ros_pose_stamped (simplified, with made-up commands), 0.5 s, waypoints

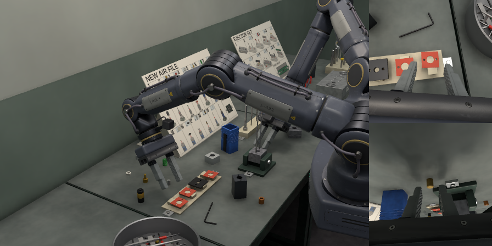R 377 -223 31, 29 60 -74, -90 44 0, 27. L 535 168 73, -53 22 -82, 38 93 0, 45. Base. Camera 77 1126 721, 36 -84 -41, -92 -39 -2
right_pose: {position: {x: 0.3768, y: -0.2231, z: 0.0311}, orientation: {x: -0.495, y: 0.791, z: 0.192, w: 0.305}}
right_gripper: {position: 0.0275}
left_pose: {position: {x: 0.5349, y: 0.1684, z: 0.0730}, orientation: {x: -0.182, y: -0.936, z: -0.060, w: 0.296}}
left_gripper: {position: 0.0450}
base: {forward: 0.0000, left: 0.0000, turn_left: 0.000}

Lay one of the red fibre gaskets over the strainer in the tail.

right_pose: {position: {x: 0.3796, y: -0.2169, z: 0.0235}, orientation: {x: -0.495, y: 0.791, z: 0.190, w: 0.305}}
right_gripper: {position: 0.0085}
left_pose: {position: {x: 0.5348, y: 0.1683, z: 0.0730}, orientation: {x: -0.182, y: -0.936, z: -0.060, w: 0.296}}
